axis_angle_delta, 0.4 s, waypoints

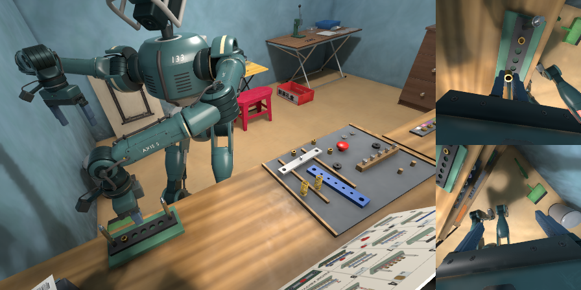R 329 -255 309, 0 0 -100, 0 -100 0, 110. L 538 17 125, -1 1 -100, -79 -62 0, 17. Base. Camera 829 379 623, -76 -24 -60, -21 97 -13

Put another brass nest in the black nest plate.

right position: 0.0 0.0 0.1; rotation: 0.54 -0.80 0.25 0.1
left position: 1.0 -4.3 -4.9; rotation: -0.74 -0.65 -0.18 1.1; gripper: 0.9
base: 0.0 0.0 0.0
